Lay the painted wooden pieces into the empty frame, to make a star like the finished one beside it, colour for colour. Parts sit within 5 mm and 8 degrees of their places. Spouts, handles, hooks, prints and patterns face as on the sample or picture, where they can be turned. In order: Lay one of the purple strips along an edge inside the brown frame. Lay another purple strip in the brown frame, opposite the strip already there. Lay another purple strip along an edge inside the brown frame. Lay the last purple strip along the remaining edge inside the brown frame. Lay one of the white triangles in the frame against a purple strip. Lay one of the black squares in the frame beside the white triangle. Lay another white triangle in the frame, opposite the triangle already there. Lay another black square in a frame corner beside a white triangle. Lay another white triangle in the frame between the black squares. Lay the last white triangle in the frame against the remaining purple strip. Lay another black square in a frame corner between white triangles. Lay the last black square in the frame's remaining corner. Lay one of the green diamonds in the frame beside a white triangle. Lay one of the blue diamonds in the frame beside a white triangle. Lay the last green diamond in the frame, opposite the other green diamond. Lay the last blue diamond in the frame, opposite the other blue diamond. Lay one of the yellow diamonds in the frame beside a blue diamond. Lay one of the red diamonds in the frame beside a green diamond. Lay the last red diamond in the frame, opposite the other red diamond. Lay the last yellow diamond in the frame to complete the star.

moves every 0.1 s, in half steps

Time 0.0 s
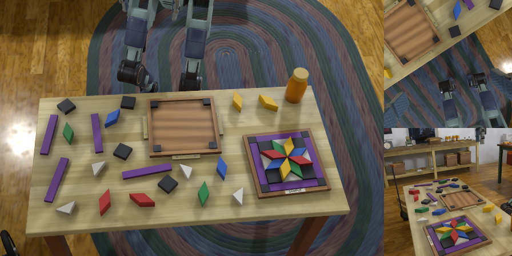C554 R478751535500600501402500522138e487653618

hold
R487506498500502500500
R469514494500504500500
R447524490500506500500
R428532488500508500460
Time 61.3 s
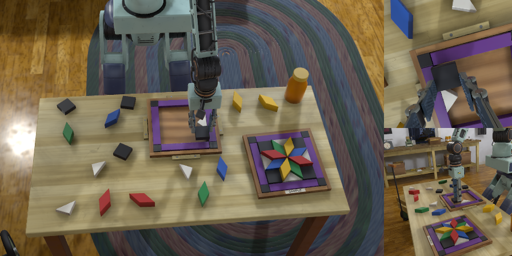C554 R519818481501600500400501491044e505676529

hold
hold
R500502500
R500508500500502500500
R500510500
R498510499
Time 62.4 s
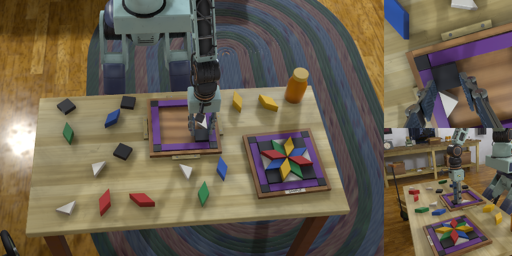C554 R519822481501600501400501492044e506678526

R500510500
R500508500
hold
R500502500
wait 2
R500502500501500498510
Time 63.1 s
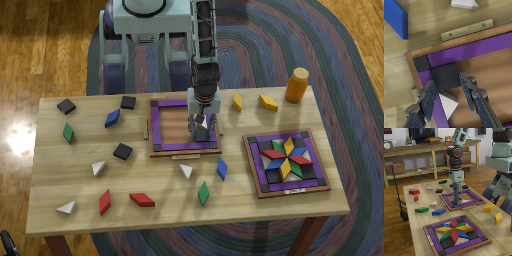C554 R519824481501600500400501492044e506679526

R500502500501500498508
hold
hold
R500494500
R500482500
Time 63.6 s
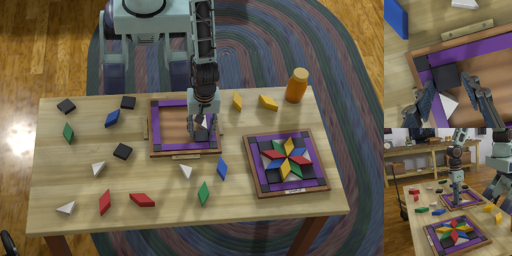C554 R519824481501600501400501492052e505679525

R496470489499496502500
R490464471499486502500
R484468446500480500492
R476478420500478500500
R470492406500478500500
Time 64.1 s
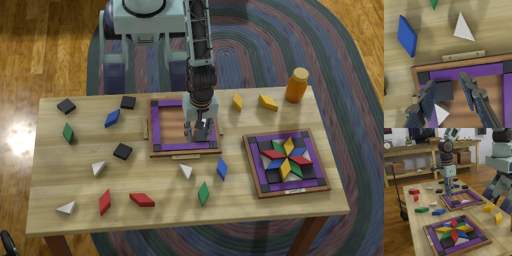C554 R515815467501600501403501477044e501678524

R468500400499478502500
R470508410499478502500
R477518427500478500500
R485524448498480499500
R492524472497484501500
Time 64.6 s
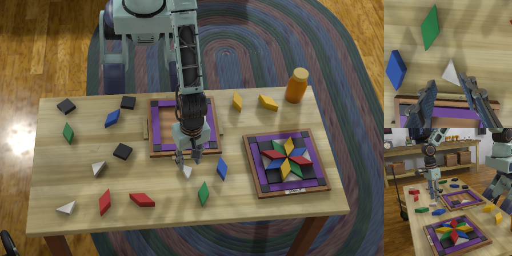C554 R509820448500600501409500458044e496689511

R498516490497490501500
hold
hold
hold
R500500500500500500500
R500506500
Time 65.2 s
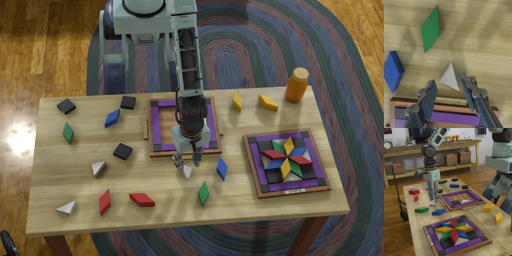C554 R509821447500600500411500455044e496691510

R501516498
R501522498
R500520500
R500514500
R500508500
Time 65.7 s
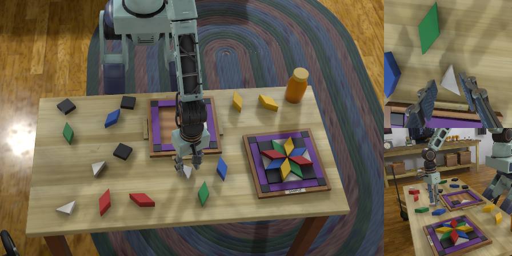C554 R509825447500600501411500455044e496693508

hold
hold
R500500500500500500483
hold
hold
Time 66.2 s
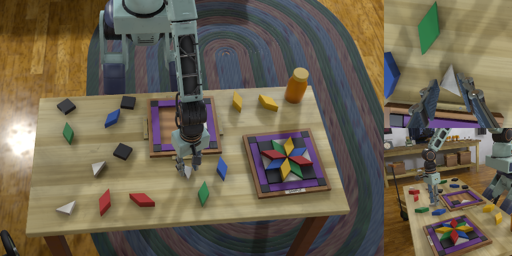C554 R509826447500600501411500455036e496694508

hold
R500500500500500500493
hold
R500498500
R500488500
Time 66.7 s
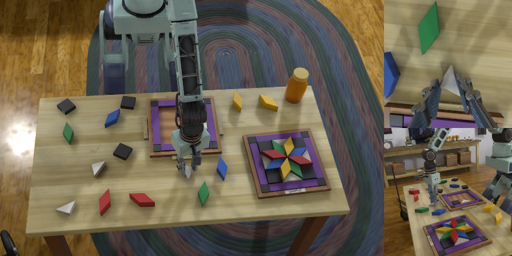C554 R509826447500600501411500455030e496694508

R499474502
R493458514500506500500
R487448532500514500500
R474452559500518500500
R463466582502518501500
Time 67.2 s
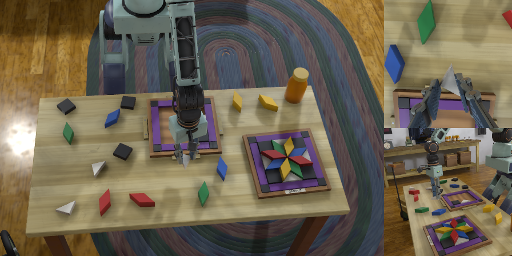C554 R506815454500600500407500463030e494683515

R456482596502518501500
R454492600501518503500
R453504602501518503500
R458510597502518501500
R462520584502518501500
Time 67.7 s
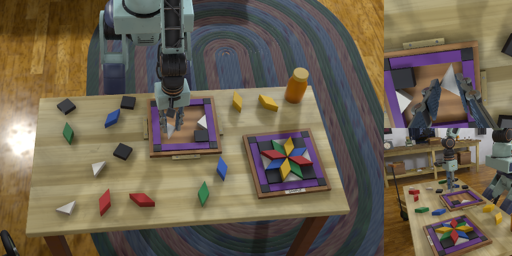C554 R494814480499600499402499479030e489670529

R470526563502518501500
R483528536504514502500
R492524516502510501500
R497514505500506500500
R499504502
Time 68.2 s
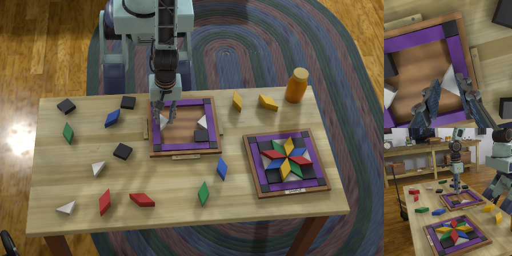C554 R489820490498600500400499491030e489670528

hold
hold
R501502498499500502500
R501508498501502503500
R503510499501502503500
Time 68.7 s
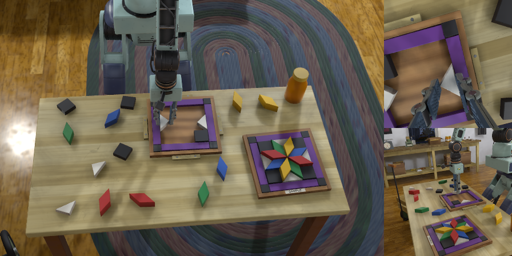C554 R489820490498600500400498491030e490671527

R500510500
R500510500
R500510500
R500510500
R500508500
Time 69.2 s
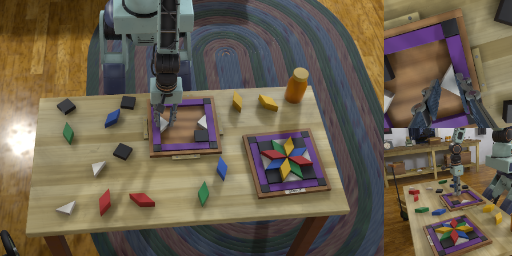C554 R490823490497600501400497492030e491673525

R500508500
hold
hold
R500502500500500500510
R500502500500500500508
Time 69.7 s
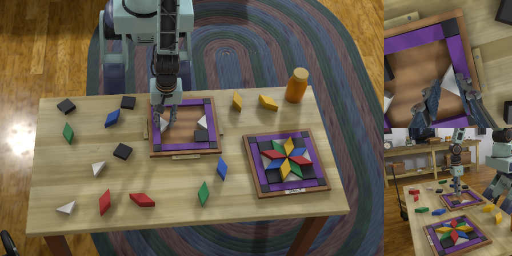C554 R490824490497600500400497492034e491673525

hold
hold
R500500500
R500488500
R495476497500502500500
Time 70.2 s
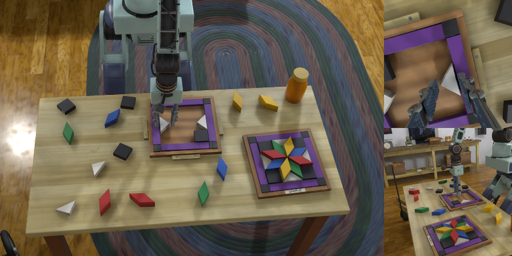C554 R490823490497600501400497492039e491672525

R478466485500512500500
R459464469498524499520
R437472452499530497500e473496496
R418484440501532498500
R409496432501532498500
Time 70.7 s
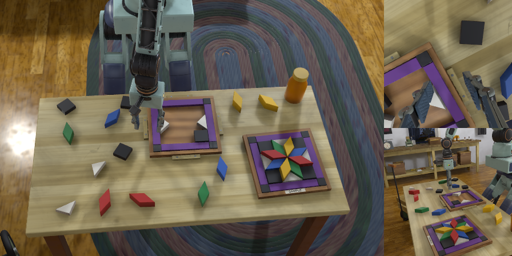C554 R474815478499600501401498516058e485671526

R413504436500530500500
R424512446498530499500
R441520456498530499500
R462524473498526499500
R482522487500520500500
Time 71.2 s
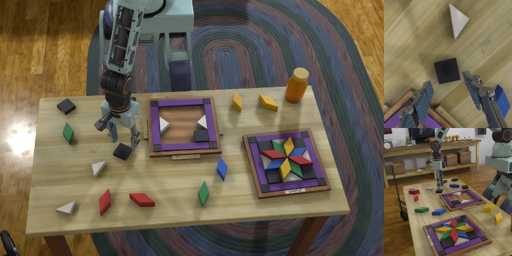C554 R459819467500600501408500540059e477678516

R495512496
R500504500
hold
hold
R500510500
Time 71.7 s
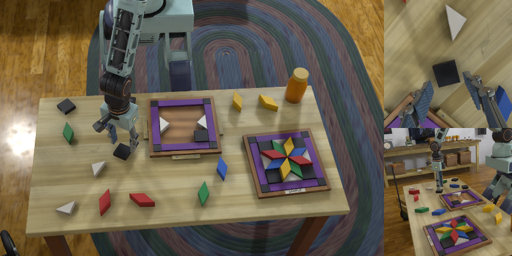C554 R458821466500600501410499543059e477680514

R500520500
R500522500
R500518500
R500510500
hold
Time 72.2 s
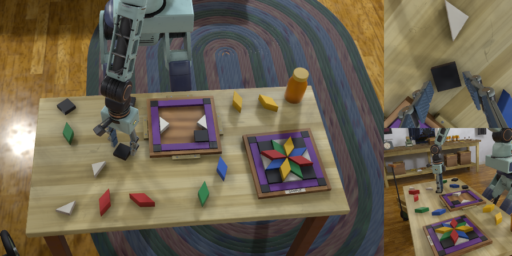C554 R458825467500600501410499543059e476682512

R500502500
R500502500498500499482
hold
hold
hold
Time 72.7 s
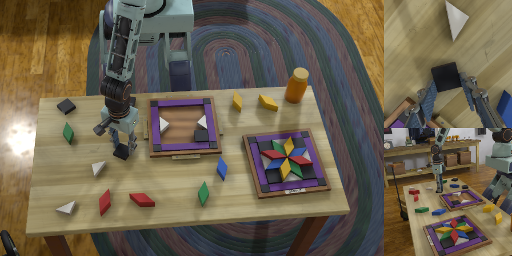C554 R458826466500600500410500543044e476682512

R500500500500500500493
hold
R500498500
R500490500
R502478501
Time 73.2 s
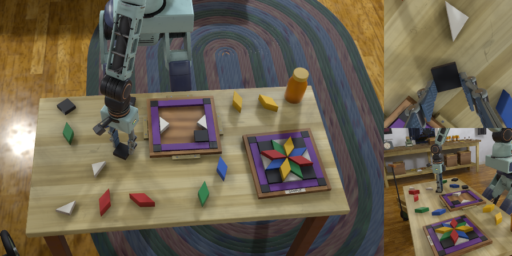C554 R458824467500600500410500543044e476682512

R507462503502490501500
R519452507502480501500
R541454515500476500500
R563462521499474502500
R579474529501474503500
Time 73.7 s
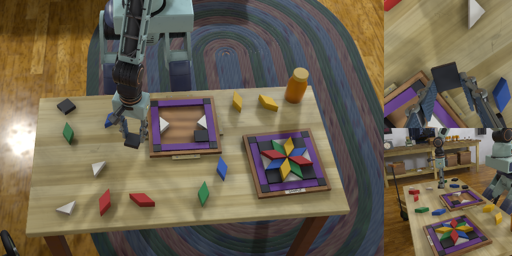C554 R466814469500600500404500527044e480674521

R585490530502476501500
R584502529501476498500
R582508528501474498500
R569514527500474500500
R555522520500476500500
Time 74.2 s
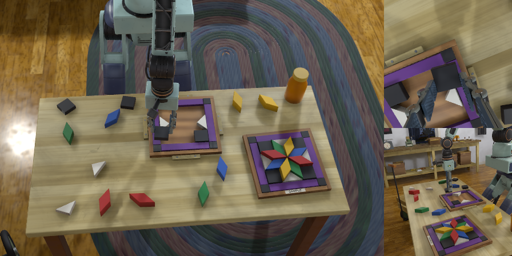C554 R489815478499600500400499502044e489671526

R532524511500478500500
R513520504500484500500
R504512502501492498500
hold
hold
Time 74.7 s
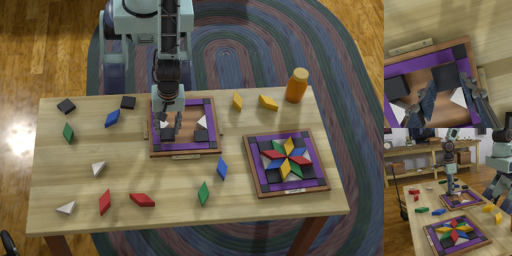C554 R492818479499600500400499492044e491673524

hold
hold
R500504500501500503500
R500508500
R501510498
R501510498499500502500
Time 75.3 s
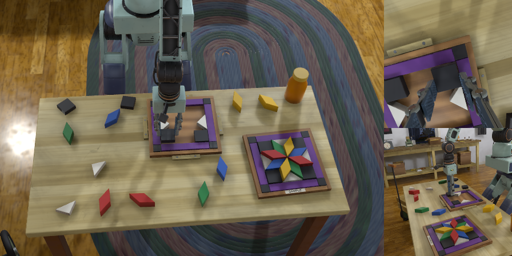C554 R492820479498600501400498492044e492674524

R500510500
R500510500
R500510500
R500510500
R500510500
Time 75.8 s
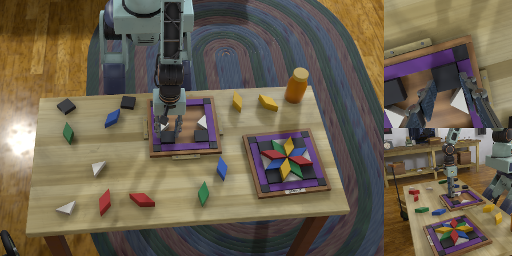C554 R492823479497600501400497492044e493676522

R500510500
R500506500
hold
hold
R500502500500500500510
R500502500500500500508
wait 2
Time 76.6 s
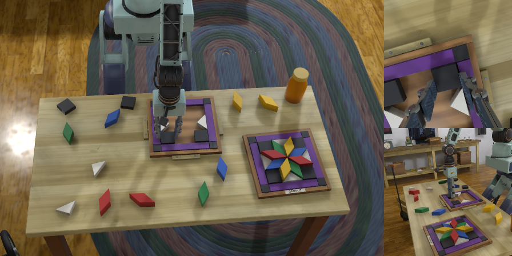C554 R492824479497600501400498492044e493677521

hold
R500500500
hold
hold
R500494500
R500482500
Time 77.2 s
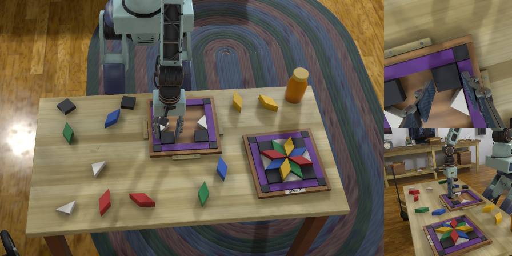C554 R492823479497600501400497492052e493677521

R487470494500504500500
R467466482500514500500
R442470468498522499492
R421480457501524498500
R408488451501522498500
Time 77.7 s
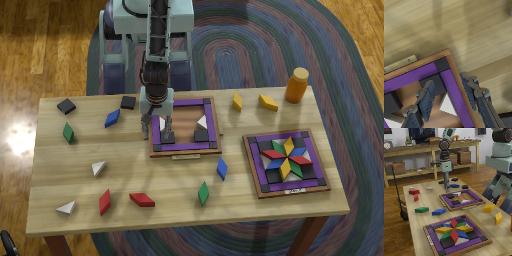C554 R483816474498600500400498504049e486674522

R403494447500522500500
R403498449498524499500
R403500449498524499500
R403502449500522500500e463532467
R403506447500522500500e464538465
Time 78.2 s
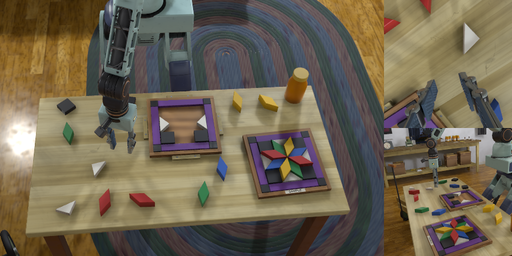C554 R457815460499600501403499525044e474680514

R412512451498524499500
R426516460498524499500
R447520472497520501500
R472522484499516502500
R488516492499512502500
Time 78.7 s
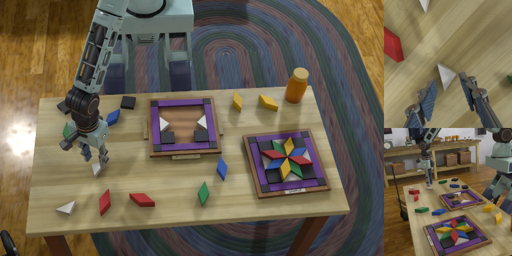C554 R438820449500600501411500545044e466690506

hold
hold
hold
hold
R500512500
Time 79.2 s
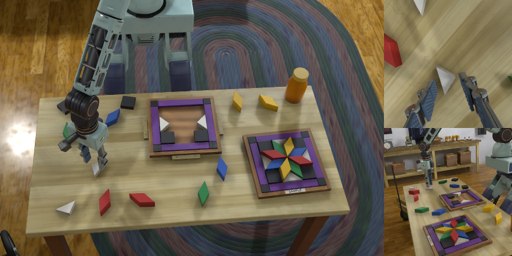C554 R437821449500600501412499547044e467690506

R500522500
R500524500
R500516500
R500510500
hold
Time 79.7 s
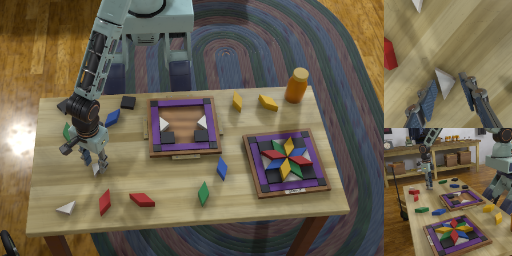C554 R437825449499600501412499547044e466693504

R500502500
R500500500500500500483
hold
hold
hold
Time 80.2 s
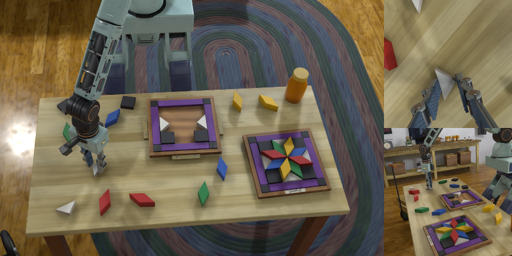C554 R437826449499600501412499547031e466693504

R500500500498500499493
hold
R500498500
R502488501
R504474502502502501500
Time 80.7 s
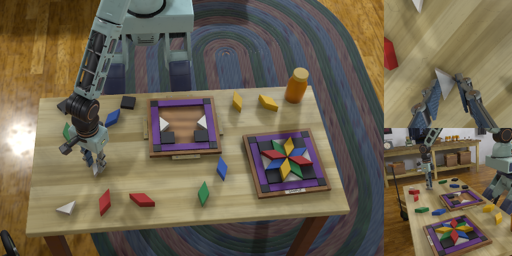C554 R437825449500600500412500547030e466692505

R517458506500514500500
R536450513500528500500
R565454527500534500500
R589466536501534498500
R601482540501534498500
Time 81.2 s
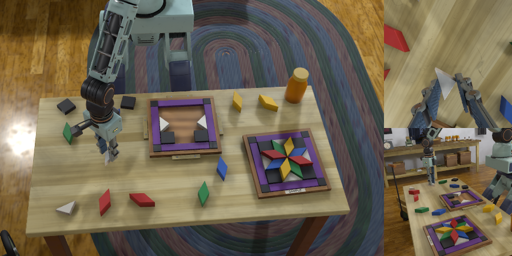C554 R451813454500600499425500566030e476682513

R603492540502534501500
R604498541502534501500
R605500539500534500500
R604502541501534498500
R603502540501534498500
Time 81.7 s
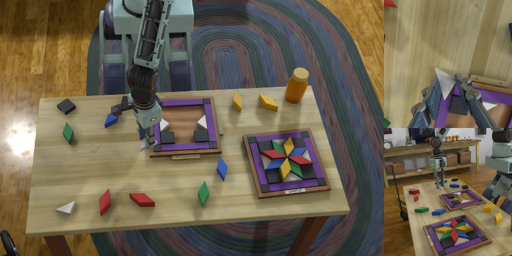C554 R479812465499600499450500587030e494677522

R606504542501534498500
R603508540501534498500e567500537
R586514533501534498500
R571520528501534498500
R543522516498528499500
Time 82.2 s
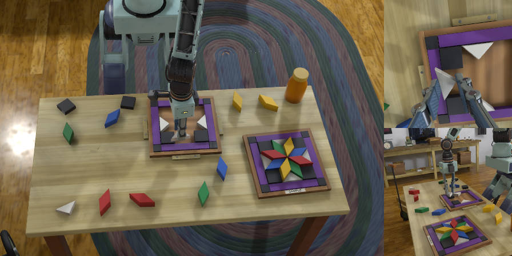C554 R502815474500600500477500597030e510677531

R522522509498522499500
R507514503501512498500
hold
R500498500500502500500
hold
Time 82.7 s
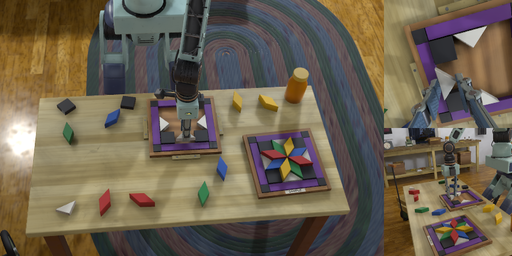C554 R506818476500600499491501600030e513679531

hold
hold
R498504499
R498510499497500501500
R498512499
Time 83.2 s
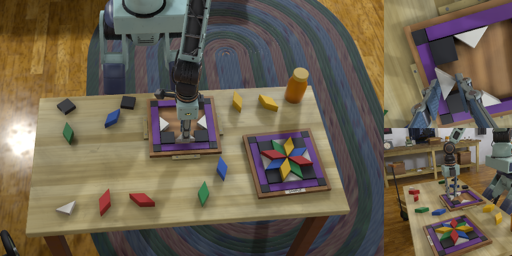C554 R506819476500600498492502600030e513679530

R499510502
R499510502
R500510500
R500510500
R500510500
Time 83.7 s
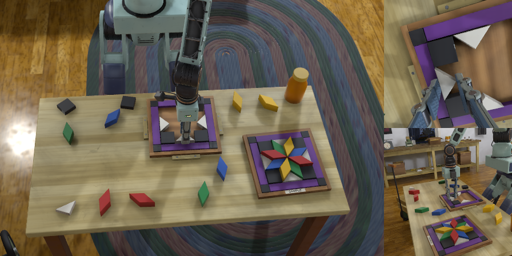C554 R506822476499600498491502600030e513681529

R500510500
R500508500
hold
R500502500
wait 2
R500502500500500500510
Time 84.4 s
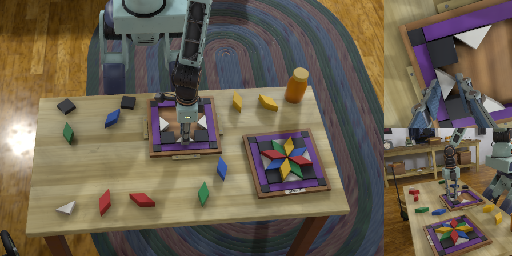C554 R506823476499600498492502600030e513682528

R500502500500500500508
hold
hold
R500494500
R500482500
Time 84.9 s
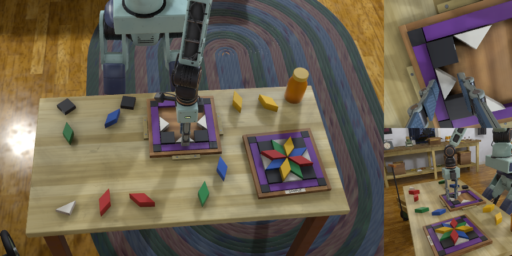C554 R506823476499600498491502600039e513682528

R490472493500496500500
R472466480500494500500
R448470460500492500506
R428478446500490500500
R417488438502488501500
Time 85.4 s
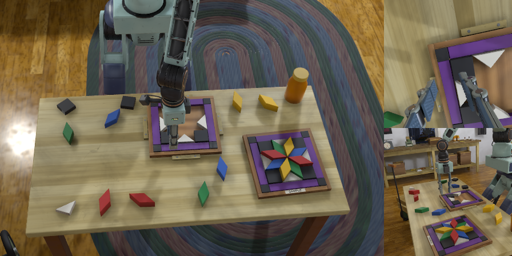C554 R493816467500600498484502599044e507679526

R416494435502488501500
R415498437500490500500
R415500437500490500500
R415500437499490502500
R416500435499490502500
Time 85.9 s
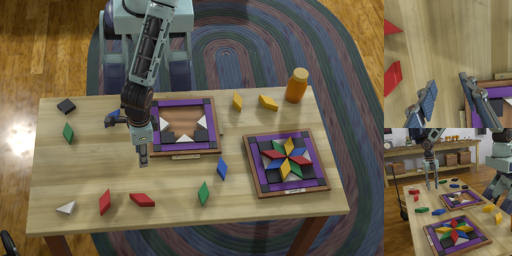C554 R470815449499600499474501597045e494686513

R414500434497490501500
R415500437500490500500
R415500437500490500500
R416500435499490502500
R413500436497490501500
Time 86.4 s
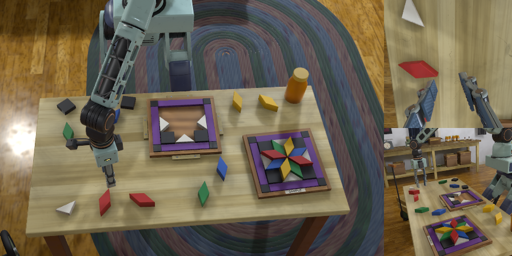C554 R447815432499600500465500594044e479698502

R417500438498490499500
R413502436500488500500
R414506434499488502500
R422512440497490501500
R437516450497490501500
